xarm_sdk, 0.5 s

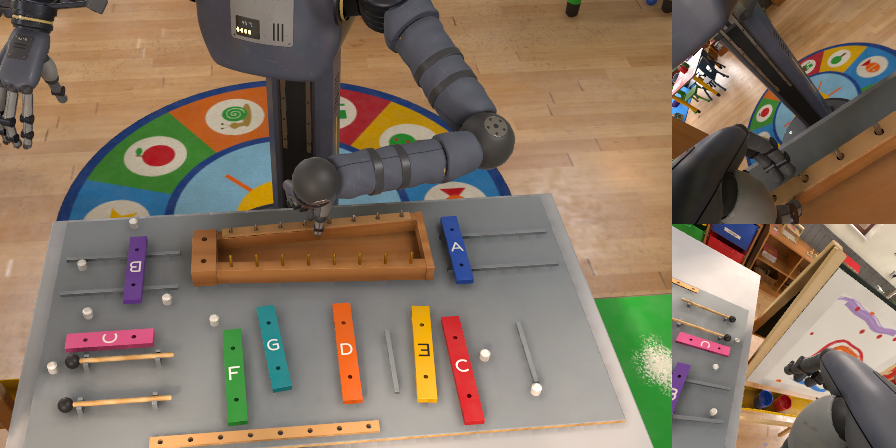R 518 -221 297, 0 0 -100, 100 0 0, 96, tips 15 -12 123, 21 106 124, 4 106 125, -13 107 122, -28 104 102. L 383 185 55, -1 0 -100, 91 42 -1, 24, tips 14 -29 124, 23 -67 126, 6 -68 126, -10 -42 57, -22 -41 51. Camera 1389 499 1104, -68 -19 -71, -28 96 1
right.set_servo_cartesian([518.0, -220.6, 297.4, -180.0, 0.0, 89.9])
right.set_gripper_position(850)
right.move_thumb(14.9, -12.0, 123.1)
right.move_index(21.1, 105.6, 124.2)
right.move_middle(3.9, 106.3, 125.3)
right.move_ring(-12.5, 106.7, 121.6)
right.move_little(-28.2, 104.3, 102.2)
left.set_servo_cartesian([383.4, 185.5, 55.1, -179.7, -0.1, 114.6])
left.set_gripper_position(213)
left.move_thumb(13.7, -28.5, 124.2)
left.move_index(23.5, -67.4, 125.7)
left.move_middle(5.9, -67.7, 125.7)
left.move_ring(-10.3, -42.2, 56.6)
left.move_little(-22.1, -40.9, 51.2)

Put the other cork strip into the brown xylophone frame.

left.set_servo_cartesian([383.4, 185.5, 70.1, -179.7, -0.1, 114.6])
left.set_gripper_position(244)
left.move_thumb(14.3, -26.1, 124.1)
left.move_index(23.5, -67.9, 125.7)
left.move_middle(5.9, -68.2, 125.7)
left.move_ring(-10.0, -40.4, 63.1)
left.move_little(-20.9, -38.8, 59.0)
